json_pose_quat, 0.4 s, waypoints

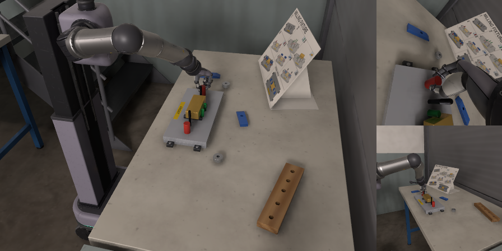R 479 44 942, 0 1 -100, 65 76 1, 16, tips 12 24 104, 20 52 106, 5 53 105, -9 36 46. Base. Camera 749 -1164 1700, -21 76 -61, 97 24 -4
{"arm": {"position": [0.479, 0.044, 0.942], "rotation": [0.004, -0.349, -0.937, -0.005], "gripper": 0.016, "thumb": [0.012, 0.024, 0.104], "index": [0.020, 0.052, 0.106], "middle": [0.005, 0.053, 0.105], "ring": [-0.009, 0.036, 0.046]}, "base": [0.000, 0.000, 0.000]}

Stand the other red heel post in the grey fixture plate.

{"arm": {"position": [0.479, 0.044, 0.955], "rotation": [0.002, -0.349, -0.937, -0.003], "gripper": 0.023, "thumb": [0.012, 0.021, 0.104], "index": [0.020, 0.055, 0.106], "middle": [0.005, 0.056, 0.105], "ring": [-0.009, 0.037, 0.046]}}
